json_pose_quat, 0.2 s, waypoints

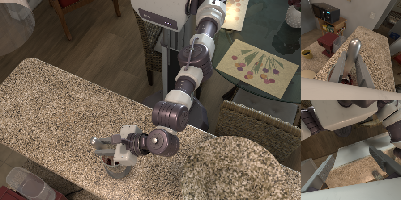R 242 -56 368, -7 18 -98, 5 98 18, 104. L 768 127 145, 27 -85 -45, -95 -30 -1, 26. Camera 1022 496 1058, -44 -28 -85, -47 88 -5
{"right": {"position": [0.242, -0.056, 0.368], "rotation": [0.038, -0.021, -0.995, -0.090], "gripper": 0.104}, "left": {"position": [0.768, 0.127, 0.145], "rotation": [0.309, 0.685, -0.504, 0.426], "gripper": 0.026}}

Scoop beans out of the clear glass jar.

{"left": {"position": [0.768, 0.127, 0.146], "rotation": [0.309, 0.685, -0.504, 0.425], "gripper": 0.000}}
